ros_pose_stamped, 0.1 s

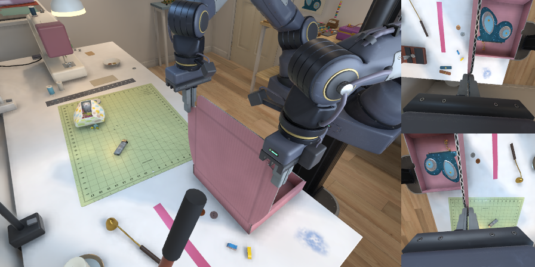R 588 -155 273, 0 0 -100, 100 0 0, 3. L 589 154 274, 0 0 -100, -100 0 0, 2. Base. Camera 883 275 621, -47 -60 -65, -80 60 2
right_pose: {position: {x: 0.5883, y: -0.1549, z: 0.2734}, orientation: {x: 0.709, y: 0.705, z: 0.000, w: 0.000}}
right_gripper: {position: 0.0027}
left_pose: {position: {x: 0.5889, y: 0.1538, z: 0.2737}, orientation: {x: -0.707, y: 0.707, z: 0.000, w: 0.000}}
left_gripper: {position: 0.0024}
base: {forward: 0.0000, left: 0.0000, turn_left: 0.000}

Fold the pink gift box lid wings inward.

right_pose: {position: {x: 0.5880, y: -0.1545, z: 0.2736}, orientation: {x: 0.715, y: 0.699, z: 0.000, w: 0.000}}
right_gripper: {position: 0.0000}
left_pose: {position: {x: 0.5887, y: 0.1542, z: 0.2737}, orientation: {x: -0.710, y: 0.704, z: 0.000, w: 0.000}}
left_gripper: {position: 0.0041}
base: {forward: 0.0000, left: 0.0001, turn_left: 0.000}
